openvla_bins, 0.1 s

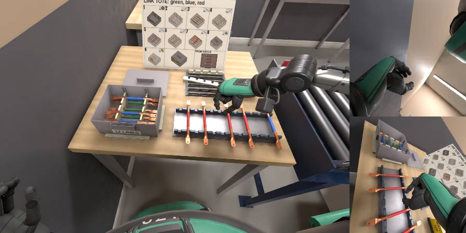R 158 -25 497, -3 57 82, -77 -54 34, 4, tips 15 33 124, 15 61 126, 6 44 74, -10 40 66, -21 39 60. L -274 131 257, 34 -94 -7, 88 30 37, 21, tips 15 -29 124, 21 -64 126, 4 -65 125, -12 -65 122, -28 -67 110. Base. Head -10 49. Camera 482, 1 -59 -81

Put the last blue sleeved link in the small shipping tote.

146 130 129 127 119 115 12 128 128 128 128 128 128 128 128 128 128 128 128 128 128 128 128 128 128 128 128 128 55 128 128 128 128 128 128 128 128 128 128 128 128 128 128 128 128 128 128 128 128
